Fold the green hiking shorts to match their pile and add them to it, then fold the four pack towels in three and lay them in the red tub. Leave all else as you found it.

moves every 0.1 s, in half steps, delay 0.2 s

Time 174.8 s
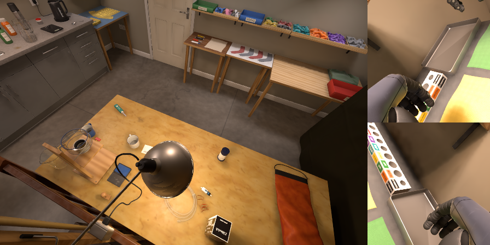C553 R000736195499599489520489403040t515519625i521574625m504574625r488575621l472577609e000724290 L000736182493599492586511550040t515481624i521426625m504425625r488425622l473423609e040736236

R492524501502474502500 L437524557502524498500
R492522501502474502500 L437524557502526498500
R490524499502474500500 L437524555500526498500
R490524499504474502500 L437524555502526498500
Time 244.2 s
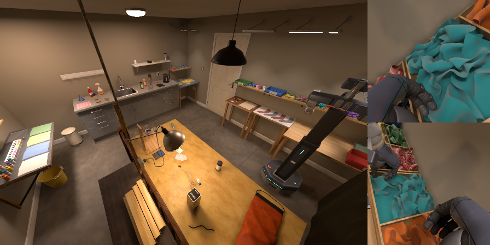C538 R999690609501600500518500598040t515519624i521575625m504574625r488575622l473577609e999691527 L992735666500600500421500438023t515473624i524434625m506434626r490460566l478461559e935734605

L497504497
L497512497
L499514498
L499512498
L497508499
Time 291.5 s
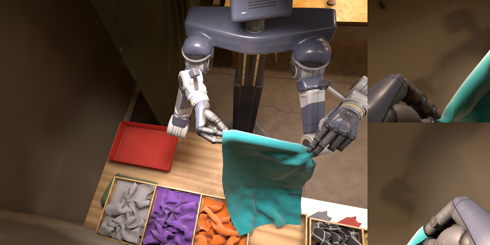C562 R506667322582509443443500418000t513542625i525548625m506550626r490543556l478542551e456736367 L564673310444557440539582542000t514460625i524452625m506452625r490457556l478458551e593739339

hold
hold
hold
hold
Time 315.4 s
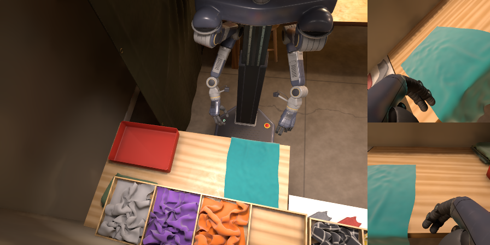C562 R509833420549582471449500414040t515519625i523574626m506575625r490540566l479539560e528746511 L586833399495600493546509588040t515481625i524425625m506426626r490460566l478461559e601751494

hold
hold
hold
hold
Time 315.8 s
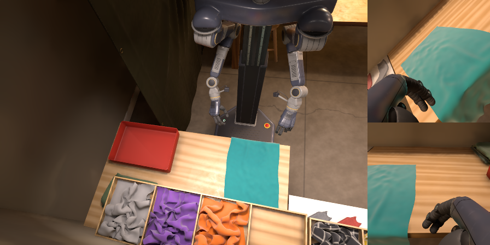C562 R509833420549582470449500414040t515519625i523574626m506575625r490540566l479539560e525746513 L585833399495600493546509588040t515481625i524425625m506426626r490460566l478461559e601751494

B502492500
B507478499
R494502500 B512464499
B515457499
B515457499
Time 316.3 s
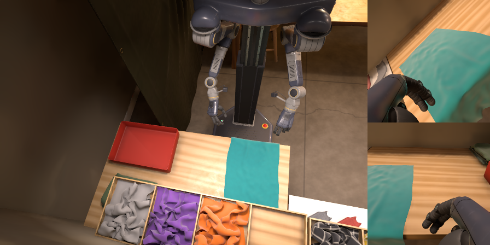C562 R501832420548582470448499414040t515519625i523574626m506575625r490540566l479539560e516746512 L578833399495600492546509588040t515481625i524425625m506426626r490460566l478461559e592751493

B512465499
B507480499
hold
hold
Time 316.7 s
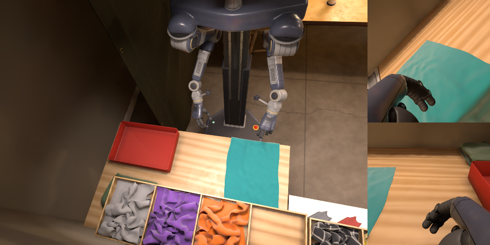C562 R481833418550582470448500414040t515519625i523574626m506575625r490540566l479539560e500746510 L558832396497600493547508588040t515481625i524425625m506426626r490460566l478461559e576751491

hold
hold
hold
hold
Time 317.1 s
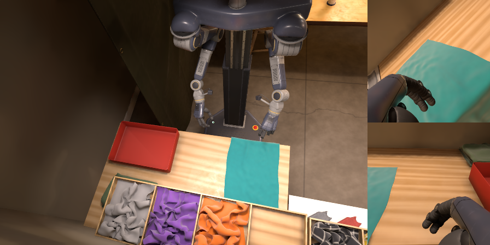C562 R485832418548582470448499414040t515519625i523574626m506575625r490540566l479539560e501746510 L562833397495600493547509588040t515481625i524425625m506426626r490460566l478461559e577751491

hold
hold
hold
hold
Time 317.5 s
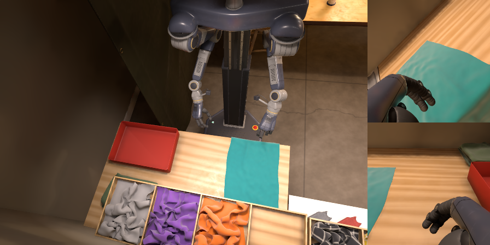C562 R483833418549582470448500414040t515519625i523574626m506575625r490540566l479539560e500746510 L560833397496600493547509588040t515481625i524425625m506426626r490460566l478461559e577751491

Re488500507
Re463500519
Re444500528
Re436500525
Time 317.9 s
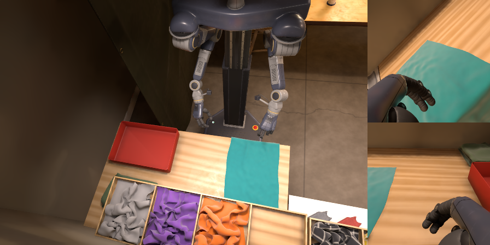C562 R484833418549582470448500414040t515519625i523574626m506575625r490540566l479539560e497746512 L561833397495600493547509588040t515481625i524425625m506426626r490460566l478461559e577751491

Re436500521
Re435500516
Re436500513
Re441500508
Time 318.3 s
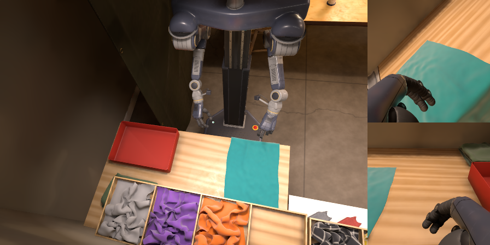C562 R484833418549582470448500414040t515519625i523574626m506575625r490540566l479539560e482746517 L560833397495600493547509588040t515481625i524425625m506426626r490460566l478461559e577751491

Re451502504
Re462502501
R499498498t500503500i500497500m500497500 Lt500503500i500497501m500496500
R488492490501502502500t500509498i500496499m500496499l500500499e415502492 L504500493t500509500i500490501m500490500
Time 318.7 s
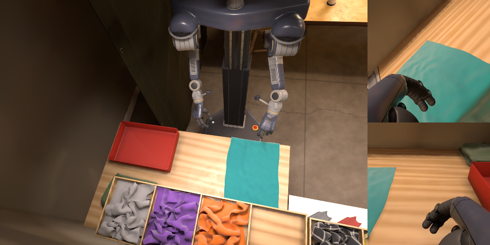C562 R484833418549582470448500414040t515519625i523574626m506575625r490540566l479539560e471746518 L560833397495600493547509588040t515481625i524425625m506426626r490460566l478461559e577751491

R475484478504506507500t500503500i500498500m500497500l501500500e364502475 L507500483500498500500i500491500
R463476464505510510500t501509498i500495499m500496499r500500499l500500499e361504455 L508500473500496500500
R454472457509514513500t500497500i500501500m500501500r500500501l500500501e392506450 L510500465501496498500
R447468451510516515500t500497500i500501500m500501500 L514500460502494499500
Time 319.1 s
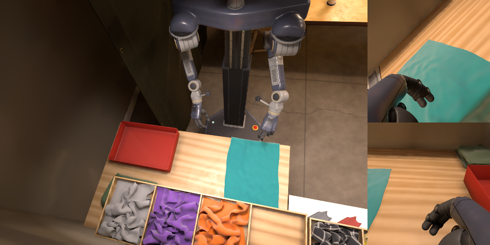C562 R478829414544585470445499417030t515525624i523571625m506571625r490540566l479539559e447747513 L562833393495600492545509589058t515489625i524416626m506416626r490460566l478461559e576753489

R444464448511516518500t499495501m500501501r500500501 L514500458502494501500
R446464449511518520500 L514500458500494500500
R502516513497498495500 L486498511501502498500 B500500501
R518532532492490485500 L476498526501504498500
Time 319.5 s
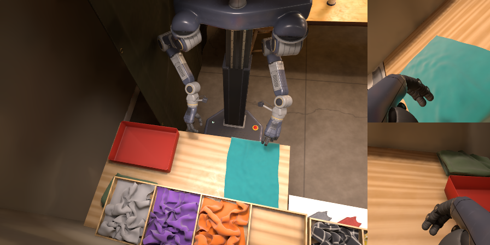C562 R468822403528592472435497424034t515522624i523571625m506571625r490540566l479539560e434750502 L567833385495600493542508591059t515490625i524416625m506416625r490460566l478461559e573759482

hold
R519512526496492493500
hold
R498498501498500499500
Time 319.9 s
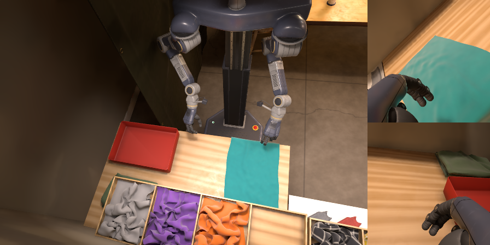C562 R469825405533590471437498422034t515522624i523571625m506571625r490540566l479539560e436748505 L564833388496600494543508590059t515490625i524415625m506416625r490460566l478461559e574756485

hold
hold
hold
hold
hold
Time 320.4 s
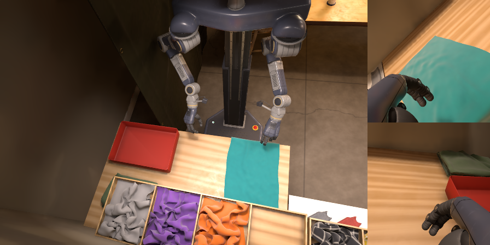C562 R469825405533590471437498423034t515522624i523571625m506571625r490540566l479539560e436748505 L564833388496600494543508590059t515490625i524415625m506416625r490460566l478461559e574756485

B500507500
B500521500
B500533500
B500535500
B501528500
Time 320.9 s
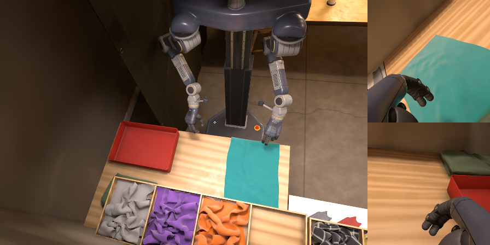C562 R475825404534589470437498423034t515522624i523571625m506571625r490540566l479539560e444749504 L569832387497600493543508590059t515490625i524415625m506416625r490460566l478461559e582756483

B501514500
hold
hold
hold
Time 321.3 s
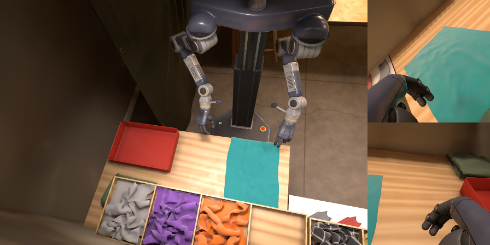C562 R486824401532590471437497423034t515522624i523571625m506571625r490540566l479539560e452748502 L580833384495600494543508590059t515490625i524415625m506416625r490460566l478461559e589756482

hold
hold
hold
hold
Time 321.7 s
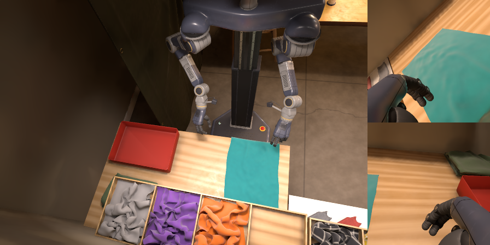C562 R483825402533590470437498423034t515522624i523571625m506571625r490540566l479539560e451749502 L577833385496600493543508590059t515490625i524415625m506416625r490460566l478461559e589756482

hold
hold
R498500501
R501498498498500499500
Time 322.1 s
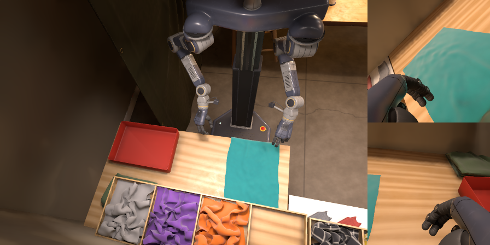C562 R484825402533590470437498423034t515522624i523571625m506571625r490540566l479539560e451748502 L578833384496600493543508590059t515490625i524415625m506416625r490460566l478461559e589756482

R503494490496500499500
R499488481492500500500e499504496
R497482474488500499500e498504493
R495476467484500497500e502506494
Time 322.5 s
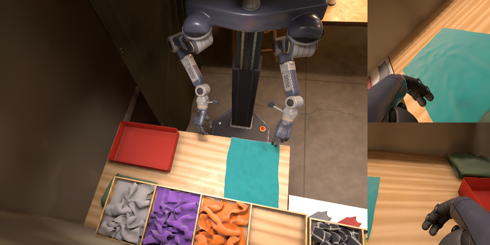C562 R483823400533588467437495423034t515522624i523571625m506571625r490540566l479539560e451749502 L578833385496600493543508590059t515490625i524415625m506416625r490460566l478461559e589756482

R495470459480500496500e504508493
R497466453478498496500e505510491
R497462451476498495500e505512491
R501456448475496493500e505514491
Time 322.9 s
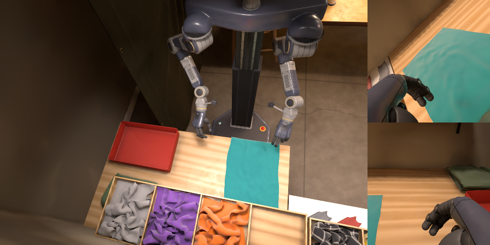C562 R482817390536582456437486424034t515522624i523571625m506571625r490540566l479539560e451750500 L578833385496600493543508590059t515490625i524415625m506416625r490460566l478461559e589756482

R505452447475492493500e508514488
R507452448475490493500e510516486
R508456450477488493500e513520485
R511460453478486496500e515522484
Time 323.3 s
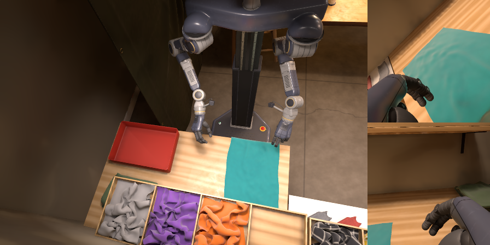C562 R483806378543570443440475424034t515522624i523571625m506571625r490540566l479539560e453754497 L578833385496600493543508590059t515490625i524415625m506416625r490460566l478461559e589756482

R515462454482486497500e520526481
R515470456488486499500e523528478
R512480458491486502500e526528474
R510488459497486503500e529530471
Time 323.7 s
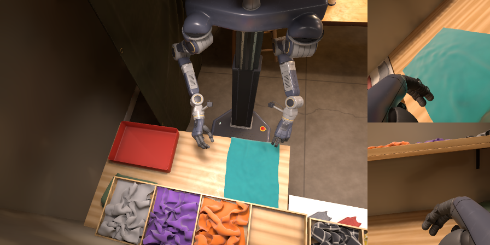C562 R486798368551562440448467421034t515522624i523571625m506571625r490540566l479539560e457759493 L578833384496600493543508590059t515490625i524415625m506416625r490460566l478461559e589757482

R503500461503490505500e532530468
R496510463508494509500e535530464
R485518464514498510500e538530461
R475526466518502509500e543528460
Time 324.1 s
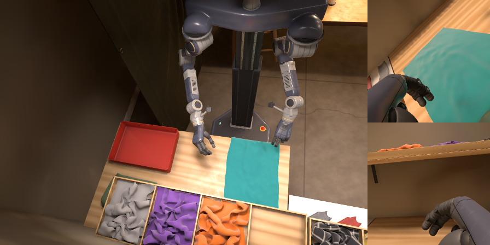C562 R487798359554565446456466417034t515522624i523571625m506571625r490540566l479539560e464766485 L578833384496600493543508590059t515490625i524415625m506416625r490460566l478461559e589756482

R463532469522508511500e544526457
R453536474524516511500e544524457
R443538479528522510500e544520455
R435538487531528509500e545516453
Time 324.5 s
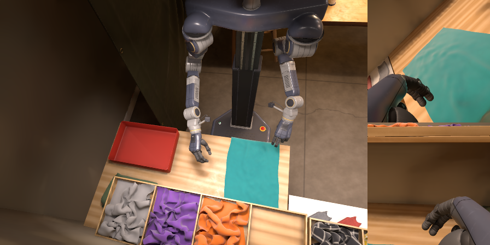C562 R479806352546576454453477415034t515522624i523571625m506571625r490540566l479539560e473772476 L578833384496600493543508590059t515490625i524415625m506416625r490460566l478461559e589756482

R428538496531532507500e543514452
R424536503531538507500e541512452
R426532512529542506500
R427528521530544505500
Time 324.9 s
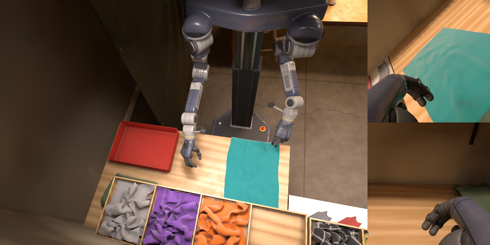C562 R463815351532588465434494425034t515522624i523571625m506571625r490540566l479539560e483775465 L578833384496600493543508590059t515490625i524415625m506416625r490460566l478461559e589756482

R429524529528546504500
R436520535527546506500
R440514541526546505500e536498456
R448510543524546505500e536494456
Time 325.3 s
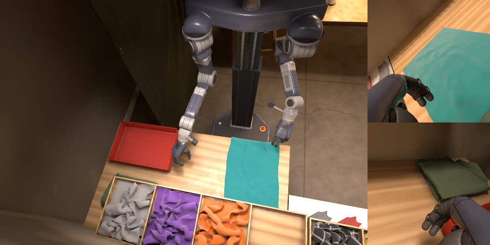C562 R447821357519595476412505452034t515522624i523571625m506571625r490540566l479539560e490776455 L578833384496600493543508590059t515490625i524415625m506416625r490460566l478461559e589756482

R458506544521544506500e530494461
R464502546519542506500e527494466
R472500546517538505500e524492467
R477498543515534506500e521492471
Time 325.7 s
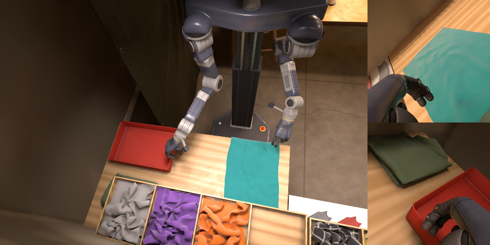C562 R436823367509599487401507486034t515522624i523571625m506571625r490540566l479539560e497774447 L578833384496600493543508590059t515490625i524415625m506416625r490460566l478461559e589757482

R483496537513530506500e518492474
R486494533513526506500e515492475
R489494530511522505500e512492479
R493496523507518504500e511494484
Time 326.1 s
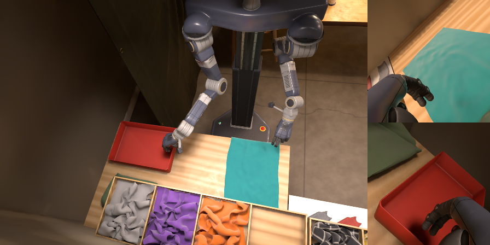C562 R431822376503600496401503511034t515522624i523571625m506571625r490540566l479539560e501773441 L578833384496600493543508590059t515490625i524415625m506416625r490460566l478461559e589756482

R495496517505512504500e507496490
R499496512504508501500
R500498508
hold
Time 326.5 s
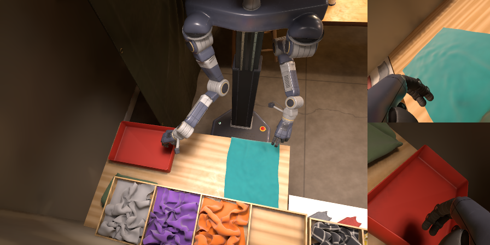C562 R430821380500600500402500521034t515522624i523571625m506571625r490540566l479539560e503772438 L578833384496600493543508590059t515490625i524415625m506416625r490460566l478461559e589756482

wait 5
R501498502
hold
hold
L498494487500498500500
L496490470500496500500
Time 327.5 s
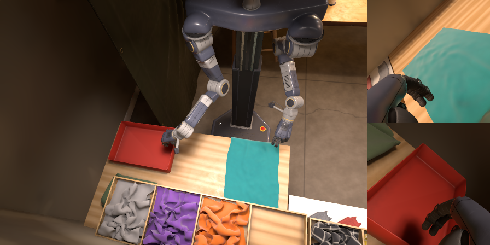C562 R430821380500600500402500522034t515522624i523571625m506571625r490540566l479539560e503772439 L578833384496600493543508590059t515490625i524415625m506416625r490460566l478461559e589756482

R498500501 L493486454502494499500
L490482441502492499500
L489478430501490498500
R498498501 L490478426502490499500
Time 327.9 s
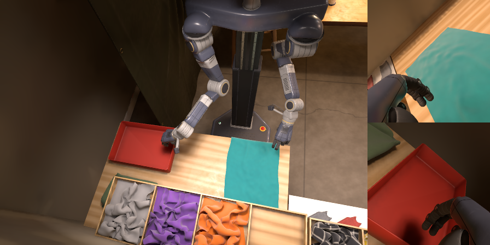C562 R430821380500600500402500522034t515522624i523571625m506571625r490540566l479539560e503772438 L577831376497600494540506591059t515490625i524415625m506416625r490460566l478461559e585762474

L491476424502490501500
L490476426500490500500
R499498504 L488476426501490498500
R497500503 L488476426502488499500
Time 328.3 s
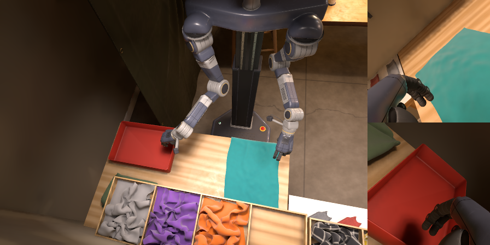C562 R429821380500600500402500522034t515522624i523571625m506571625r490540566l479539560e503772438 L575826359498600496533505594059t515490625i524415625m506416625r490460566l478461559e584770460

R497500503 L489478430502490499500
L491480437501492498500
R499498502 L494482450500492500500
L494486465
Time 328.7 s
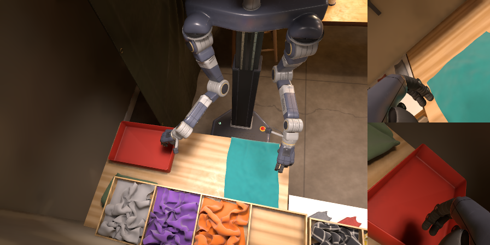C562 R429821380500600500402500522034t515522624i523571625m506571625r490540566l479539560e503772438 L572821343499600497525503597059t515490625i524415625m506416625r490460566l478461559e587774444

R499498502 L496492484500498500500
L499498498
hold
hold
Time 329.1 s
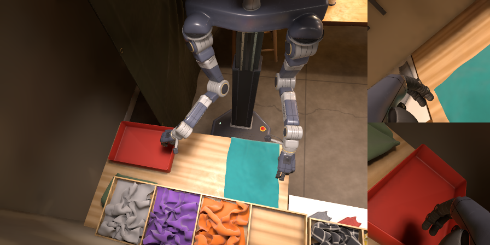C562 R429821380500600500402500522034t515522624i523571625m506571625r490540566l479539560e503772438 L571819336499600498522502598059t515490625i524415625m506416625r490460566l478461559e588775439

hold
hold
L501498502
L501498504
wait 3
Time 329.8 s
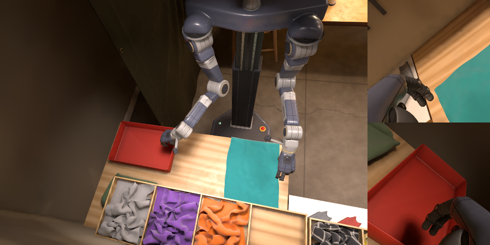C562 R429821380500600500402500522034t515522624i523571625m506571625r490540566l479539560e503772438 L571819336499600498522502598059t515490625i524415625m506416625r490460566l478461559e588775439

R499504502 L502502501
R499516502e501516496 L502514501e501516498
R499530502e502534499 L501530502e500534500
R501542502e501542498 L499544502e500542500
R501550502e500540500 L499552502e500540500
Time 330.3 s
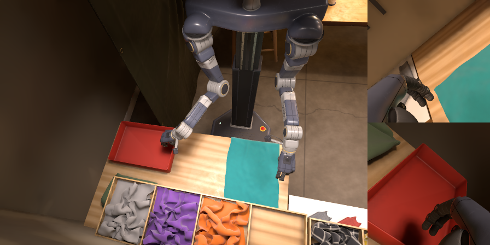C562 R428824380500600500402500522034t515522624i523571625m506571625r490540566l479539560e503775438 L571822336499600498522502598059t515490625i524415625m506416625r490460566l478461559e588779439

R499546502e500540500 L499546502e500540500
R499540502e499540498 L499540502e500540500
R501536502e501540498 L501536502e500540500
R501538502e501540498 L501536502e500540500
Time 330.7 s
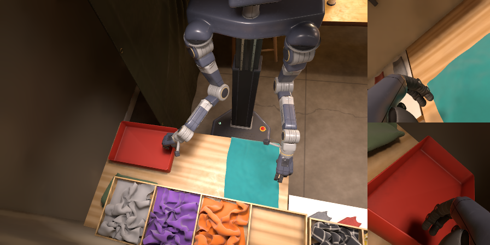C562 R428835380500600500402500522034t515522624i523571625m506571625r490540566l479539560e502784438 L571832336499600498522502598059t515490625i524415625m506416625r490460566l478461559e587788440

R501532502e501540498 L499532502e501540498
R499518502e501532496 L499518502e501532498
hold
hold
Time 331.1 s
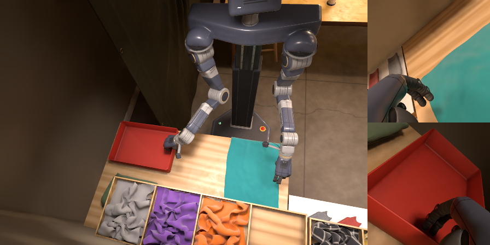C562 R429842380500600500402500522034t515522624i523571625m506571625r490540566l479539560e503793438 L571840336499600498522502598059t515490625i524415625m506416625r490460566l478461559e587796440

R501500502
hold
hold
Rt500505500i500496500m500495500
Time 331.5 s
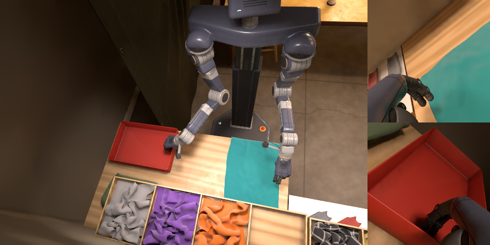C562 R429842380500600500402500522034t515522624i523571625m506571625r490540566l479539560e503793438 L571840337499600498522502598059t515490625i524415625m506416625r490460566l478461559e587796439

hold
Rt500505500i500496500m500495500
Rt500504500i500496500m500495500
Rt500504500i500496500m500495500
